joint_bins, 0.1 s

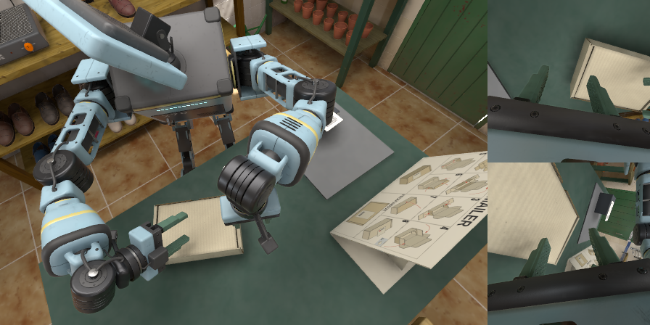R joints 133 10 -92 42 -26 100 -19, 576 -16 142, -54 65 -54, -58 18 79, 60. L joints 146 22 -88 67 -75 107 -133, 599 156 177, 0 0 -100, -1 -100 0, 60. Torso joints 296. Base. Camera 760 147 734, -50 2 -87, 16 98 -7

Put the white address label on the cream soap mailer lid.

128 128 128 128 128 128 128 139 128 128 128 128 128 128 128 138 128 128 129 131
